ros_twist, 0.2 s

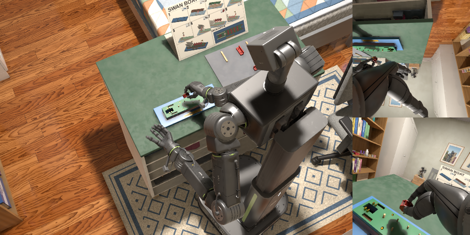R 438 65 123, 37 36 -86, 93 -11 35, 5, tips 13 27 104, 13 51 105, 5 38 53, -8 36 47, -18 35 43. L 341 346 225, 88 38 28, -46 52 72, 81, tips 13 10 103, 18 -89 104, 3 -90 105, -11 -90 102, -24 -88 86. Base. Camera -337 682 1866, 36 -26 -90, -62 -79 -3

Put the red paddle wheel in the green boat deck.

right_twist: {linear: {x: 0.031, y: 0.227, z: -0.055}, angular: {x: 0.11, y: 0.38, z: -0.23}}
right_gripper: {position: 0.000}
right_thumb: {thumb_x: 0.000, thumb_y: 0.000, thumb_z: 0.000}
right_index: {index_x: 0.000, index_y: 0.000, index_z: 0.000}
right_middle: {middle_x: 0.000, middle_y: 0.000, middle_z: 0.000}
right_ring: {ring_x: 0.000, ring_y: 0.000, ring_z: 0.000}
right_little: {little_x: 0.000, little_y: 0.000, little_z: 0.000}
left_twist: {linear: {x: 0.000, y: 0.002, z: -0.001}, angular: {x: 0.00, y: 0.00, z: 0.00}}
left_gripper: {position: 0.081}
left_thumb: {thumb_x: 0.000, thumb_y: 0.000, thumb_z: 0.000}
left_index: {index_x: 0.000, index_y: 0.000, index_z: 0.000}
left_middle: {middle_x: 0.000, middle_y: 0.000, middle_z: 0.000}
left_ring: {ring_x: 0.000, ring_y: 0.000, ring_z: 0.000}
left_little: {little_x: 0.000, little_y: 0.000, little_z: 0.000}
cmd_vel: {linear: {x: 0.000, y: 0.000}, angular: {z: 0.00}}
